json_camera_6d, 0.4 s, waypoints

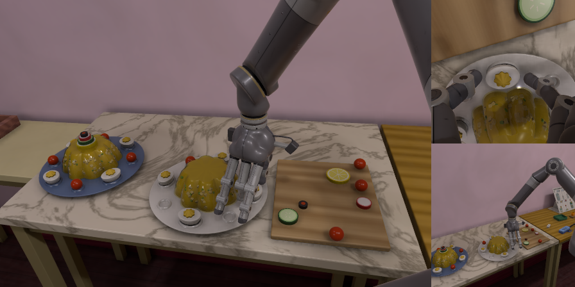R 95 108 848, 6 86 51, -51 46 -73, 66, tips 0 -46 176, 30 120 161, 0 44 178, -30 120 161. Base. Camera 592, -7 -84 -53
{"arm": {"position": [0.095, 0.108, 0.848], "rotation": [0.857, 0.218, -0.467, -0.512, 0.459, -0.726], "gripper": 0.066, "thumb": [0.000, -0.046, 0.176], "index": [0.030, 0.120, 0.161], "middle": [0.000, 0.044, 0.178], "ring": [-0.030, 0.120, 0.161]}, "base": [0.000, 0.000, 0.000]}

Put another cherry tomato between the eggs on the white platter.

{"arm": {"position": [0.095, 0.106, 0.847], "rotation": [0.854, 0.224, -0.469, -0.517, 0.458, -0.723], "gripper": 0.067, "thumb": [0.000, -0.046, 0.176], "index": [0.030, 0.125, 0.157], "middle": [0.000, 0.044, 0.179], "ring": [-0.030, 0.125, 0.157]}, "base": [0.000, 0.000, 0.000]}
